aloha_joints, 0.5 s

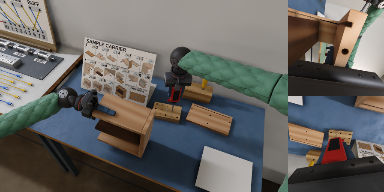R joints 96 27 -106 94 94 -76 40, 813 -22 209, 0 0 -100, -44 90 0, 42. L joints 14 57 -27 124 133 -48 17, 573 170 255, 2 -100 -8, 0 -8 100, 16. Torso joints 753. Base. Camera 180 -124 931, 60 24 -76, 38 -93 0
[0.242, 1.000, -0.465, 2.163, 2.321, -0.842, 0.296, 0.14, 1.671, 0.464, -1.854, 1.634, 1.636, -1.319, 0.694, 0.38, 0.753, 0.000, 0.000, 0.000]

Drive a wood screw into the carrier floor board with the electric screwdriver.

[0.140, 0.982, -0.371, 2.117, 2.433, -0.906, 0.175, 0.00, 1.671, 0.463, -1.854, 1.631, 1.637, -1.321, 0.692, 0.29, 0.753, 0.000, 0.000, 0.000]
